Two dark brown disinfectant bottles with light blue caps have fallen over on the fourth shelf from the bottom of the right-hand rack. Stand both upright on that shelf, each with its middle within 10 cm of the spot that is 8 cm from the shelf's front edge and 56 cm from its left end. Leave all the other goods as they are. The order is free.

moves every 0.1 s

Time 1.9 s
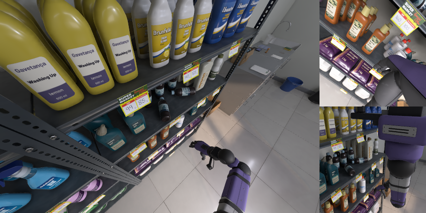C551 R567701305500600501438500578093t515490622i521603619m504605623r487605619l472601598e559643222 E462551

hold
B500498500
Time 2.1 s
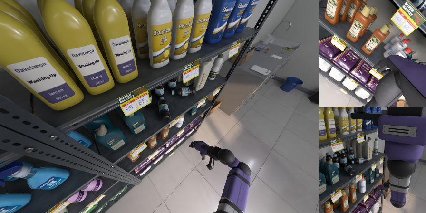C551 R567701305500600500438500578093t515490622i521603619m504605623r487605619l472601598e559643222 E462551

B500494500
B500487500
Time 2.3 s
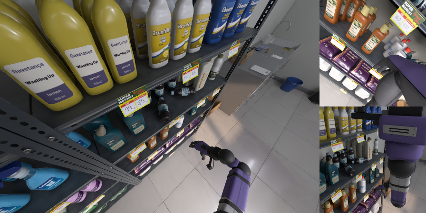C551 R567701305500600500438500578093t515490622i521603619m504605623r487605619l472601598e559643222 E462551

B500480500
B500473500
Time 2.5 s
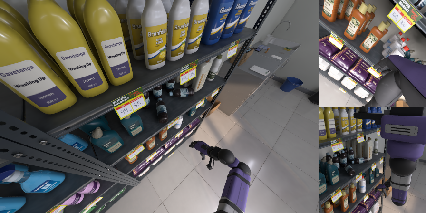C551 R569701311500600501438500578093t515490622i521603619m504605623r487605619l472601598e560642227 E462551

B500467500
B500461500
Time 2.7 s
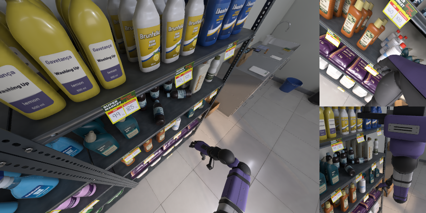C551 R568699306500600501438500579093t515490622i521603619m504605623r487605619l472601598e558641222 E462551

B500455500
B500450500
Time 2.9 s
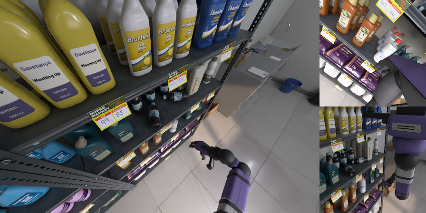C551 R570698305500600501438500579093t515490622i521603619m504605623r487605619l472601598e560639220 E462551

B500445500
B500441500
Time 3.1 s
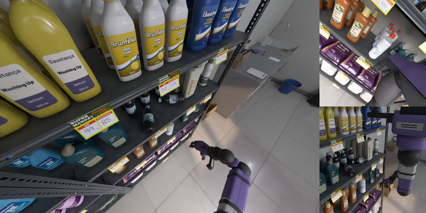C552 R569702308500600501437500577093t515490622i521603619m504605623r487605619l472601598e560644222 E462551

B500437500
B500433500
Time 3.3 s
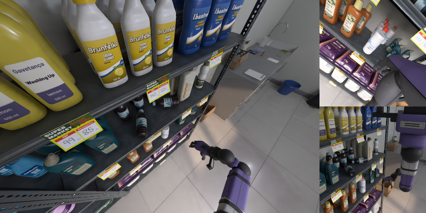C551 R571701309500600501438500579093t515490622i521603619m504605623r487605619l472601598e560643224 E462551

B500430500
B500428500
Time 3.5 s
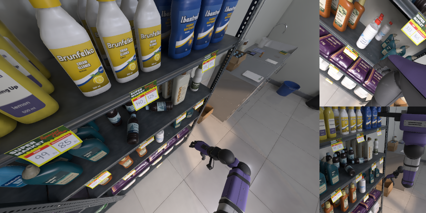C552 R571702307500600501438500579093t515490622i521603619m504605623r487605619l472601598e560644222 E462551

B500427500
B500426500
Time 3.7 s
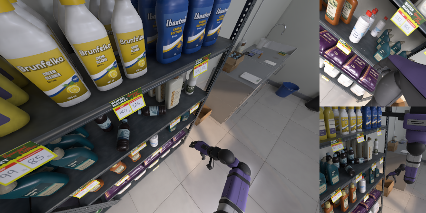C552 R569701309500600501438500578093t515490622i521603619m504605623r487605619l472601598e558643223 E462551

B500425501
B500425501
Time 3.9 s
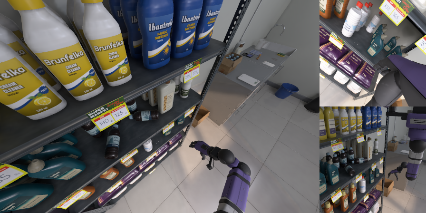C552 R571700309500600501437500577093t515490622i521603619m504605623r487605619l472601598e561642223 E462551

B499426500
B499428500
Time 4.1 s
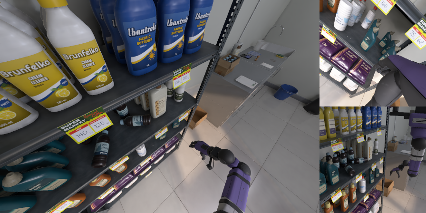C551 R569700310500600501438500578093t515490622i521603619m504605623r487605619l472601598e557642225 E462551

B500429500
B500432500
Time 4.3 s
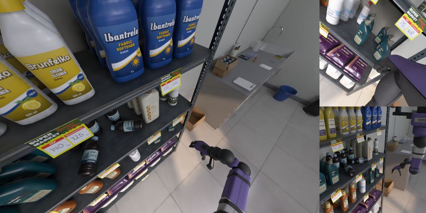C551 R570701309500600501438500578093t515490622i521603619m504605623r487605619l472601598e559643224 E462551

B500435500
B500439500
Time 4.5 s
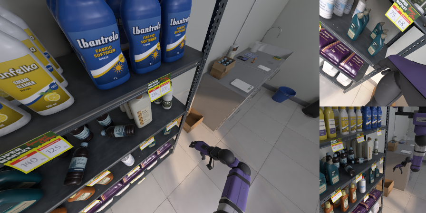C551 R565704308500600500438500579093t515490622i521603619m504605623r487605619l472601598e556646225 E462551

B500443500
B500447500
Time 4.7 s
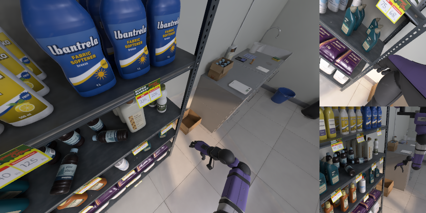C551 R569701308500600501438500578093t515490622i521603619m504605623r487605619l472601598e559643223 E462551

B500452500
B500458500
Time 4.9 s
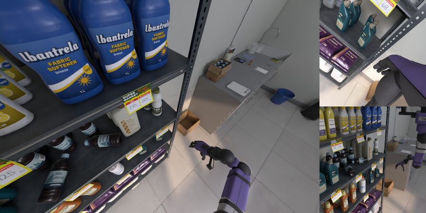C552 R571700302500600501438500579093t515490622i521603619m504605623r487605619l472601598e561642218 E462551

B500464500
B500470500
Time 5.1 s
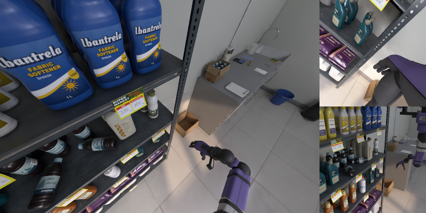C551 R565702306500600500438500579093t515490622i521603619m504605623r487605619l472601598e555644222 E462551

B500476500
B500483500
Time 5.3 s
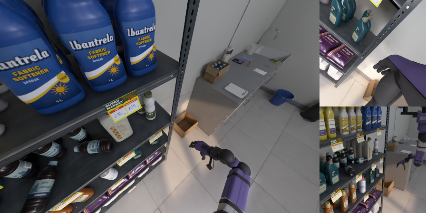C551 R567704310500600501437500578093t515490622i521603619m504605623r487605619l472601598e559646226 E462551

B500490500
hold
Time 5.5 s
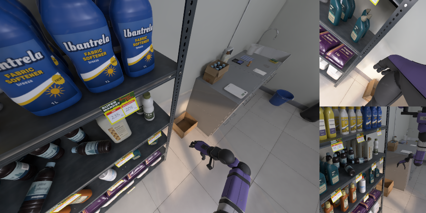C551 R562700302500600500438500578093t515490622i521603619m504605623r487605619l472601598e554642219 E462551

hold
hold
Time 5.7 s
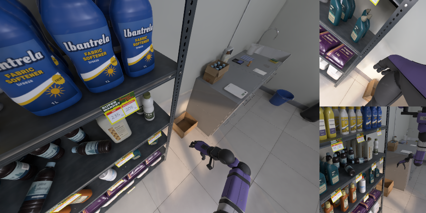C551 R562700302500600500438500578093t515490622i521603619m504605623r487605619l472601598e554642219 E462551

E508500
E530500
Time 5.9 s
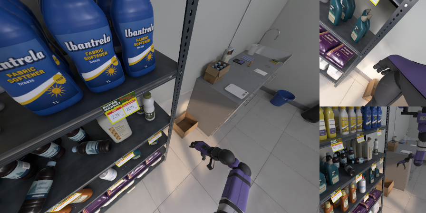C551 R566704309500600500438500578093t515490622i521603619m504605623r487605619l472601598e558646225 E463551

E561500
E595500
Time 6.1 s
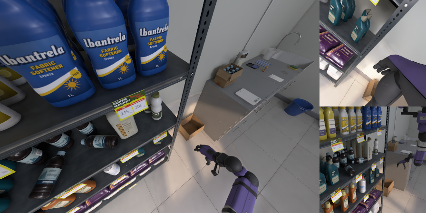C551 R573704302500600500445500584093t515490622i521603619m504605623r487605619l472601598e558646220 E470551

E624500
E644500
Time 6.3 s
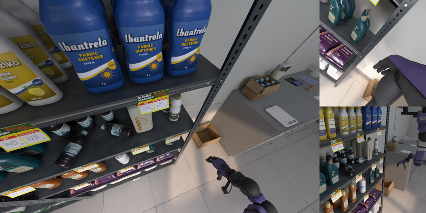C552 R587700281500600500468500595093t515490622i521603619m504605623r487605619l472601598e551642206 E485551

E653499
E650499
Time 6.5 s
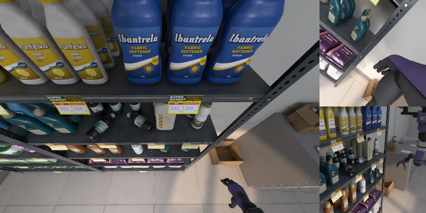C551 R597699250501600500501500600093t515490622i521603619m504605623r487605619l472601598e539641190 E504551

E637500
E612500
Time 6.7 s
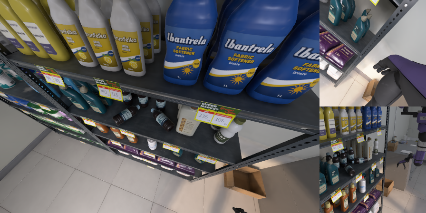C551 R602700217501600500529500596093t515490622i521603619m504605623r487605619l472601598e529642177 E521551

E580500
hold
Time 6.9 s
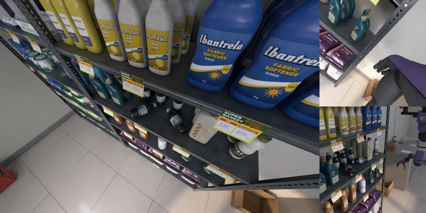C551 R595700197501600500550500587093t515490622i521603619m504605623r487605619l472601598e515642174 E531551

hold
hold
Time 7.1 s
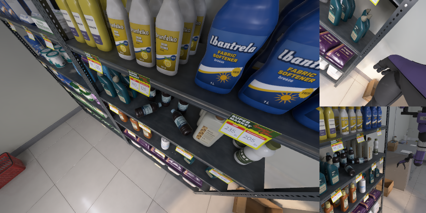C552 R596700190501600500554500584093t515490622i521603619m504605623r487605619l472601598e515642171 E533551

hold
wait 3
R500499500
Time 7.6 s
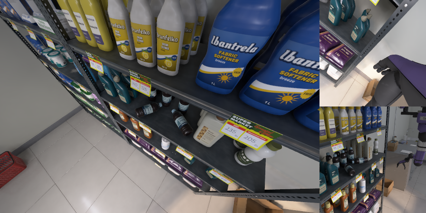C552 R596700189501600500555500584093t515490622i521603619m504605623r487605619l472601598e514642171 E533551

R500493500e500493500
R500485500e500484500
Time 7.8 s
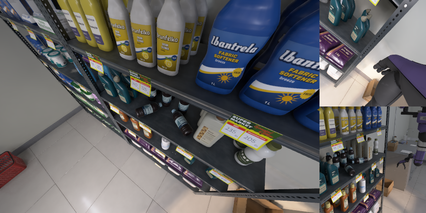C552 R595699189500600500555500584093t515490622i521603619m504605623r487605619l472601598e514641171 E533551

R501477500e501478500
R500473500e501477499
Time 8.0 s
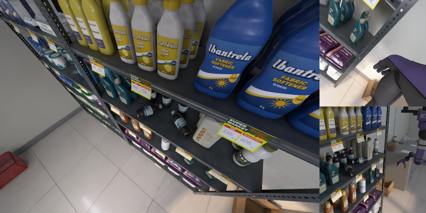C552 R592699192501600500555500583093t515490622i521603619m504605623r487605619l472601598e511641173 E533551

R500473500e501478499
R499478500e500479500
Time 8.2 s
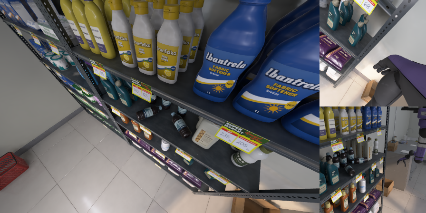C551 R591696195501600500555500583093t515490622i521603619m504605623r487605619l472601598e509639177 E533551

R499480500e500479500
R500483500e499479500
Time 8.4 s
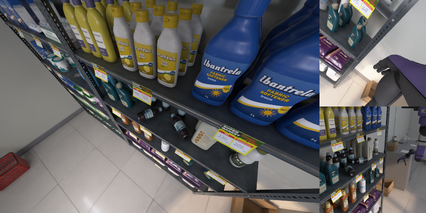C550 R591695197501600500555500584093t515490622i521603619m504605623r487605619l472601598e510638178 E533551

R501490500e499483501
hold
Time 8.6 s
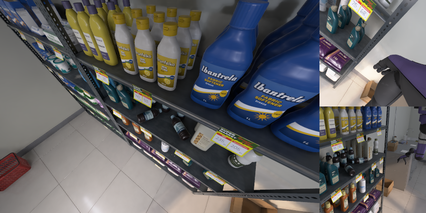C552 R593702192501600500555500583093t515490622i521603619m504605623r487605619l472601598e512644174 E533551

hold
hold
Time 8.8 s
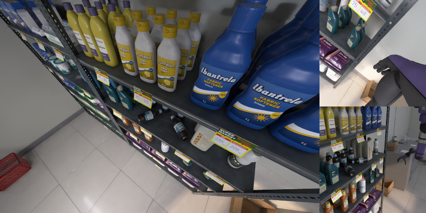C552 R593703192500600500555500583093t515490622i521603619m504605623r487605619l472601598e512645174 E533551

hold
R499499501
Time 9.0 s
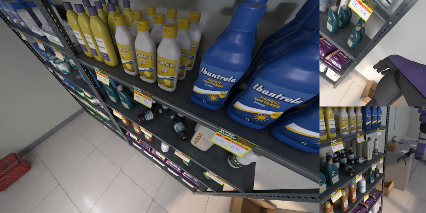C552 R593703192501600500555500583093t515490622i521603619m504605623r487605619l472601598e512645174 E533551

R496498509500501498500
R491497518499502496500
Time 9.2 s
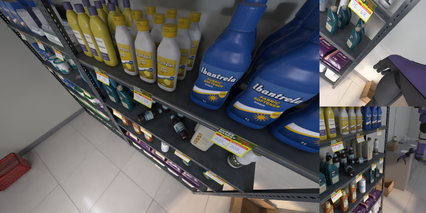C552 R592702194502600500556499583093t515490622i521603619m504605623r487605619l472601598e510646175 E533551

R485496527499502494500
R482494532500501493500
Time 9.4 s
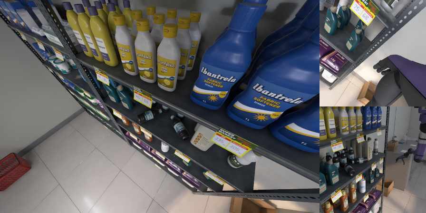C552 R590702199506600499557498582093t515490622i521603619m504605623r487605619l472601598e504649179 E533551

R477492537501500494500
R474489540502498494500
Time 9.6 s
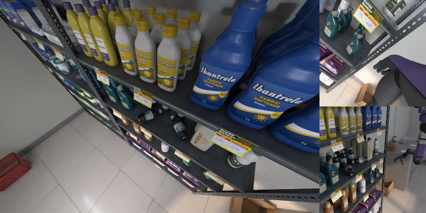C552 R584699208511599500556494582093t515490622i521603619m504605623r487605619l472601598e496651183 E533551

R471486542502497495500
R470484542503496495500
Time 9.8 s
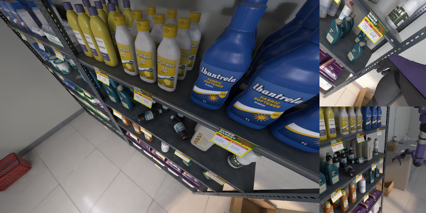C552 R580697215514599501555491583093t515490622i521603619m504605623r487605619l472601598e489653186 E533551

R470483542504494496500
R469483540504493497500
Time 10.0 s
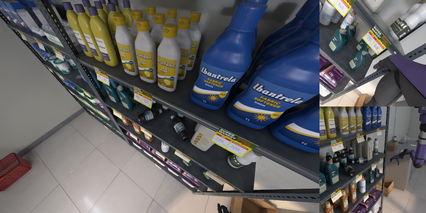C552 R573694224517598504551488585093t515490622i521603619m504605623r487605619l472602598e483654188 E533551

R470483540504493497500
R468483540504493498500
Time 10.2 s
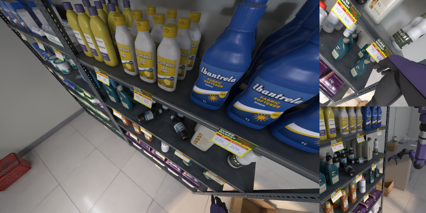C552 R565689235520598508545484588093t515490622i521603619m504605623r487605619l472602598e478655189 E533551

R468482539504492498500
R469481538505491498500
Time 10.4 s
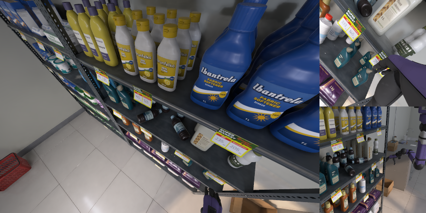C552 R558685244521597512540481590093t515490622i521603619m504605623r487605619l472602598e474655190 E533551

R469482539505490499500
R470482539505490500500
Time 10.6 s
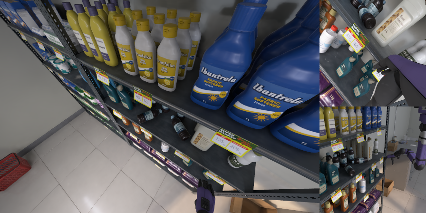C552 R552681252520597517533477592093t515490622i521603619m504605623r487605619l472602598e472655190 E533551

R470481540505490500500
R470482540505490500500
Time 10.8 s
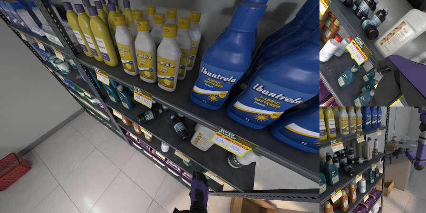C552 R545677261519596521526474593093t515490622i521603619m504605623r487605619l472602598e472655189 E533551

R470483540504489501500
R471483540504489501500
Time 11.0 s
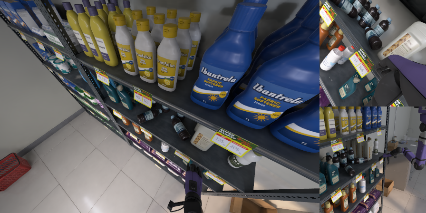C552 R539673270517595525519472594093t515490622i521603619m504605623r487605619l472602598e473655190 E533551

R473483542504489501500
R472484542504489502500
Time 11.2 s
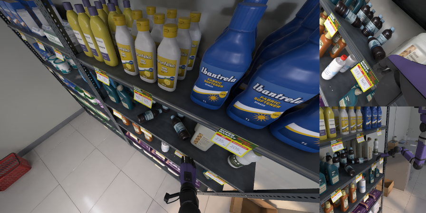C552 R533670279514595529511470595093t515490622i521603619m504605623r487605619l472602598e476655191 E533551

R474484543504489502500
R473485543503489503500
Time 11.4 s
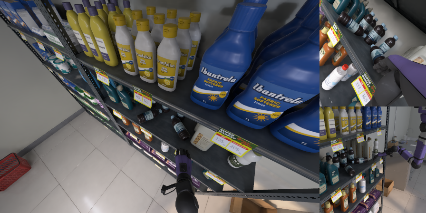C552 R527667288510594532504468595093t515490622i521603619m504605623r487605619l472602598e480654194 E533551

R474485544502489503500
R475485545502489503500
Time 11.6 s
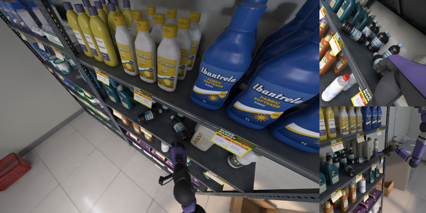C552 R522664295507594533499467594093t515490622i521603619m504605623r487605619l472602598e485654198 E533551

R475486545501489503500
R476486546501490503500
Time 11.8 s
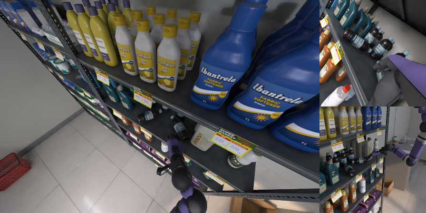C552 R515660307501594534491466594093t515490622i521603619m504605623r487605619l472602598e489652205 E533551

R476486546500490503500
R476487546499490503500
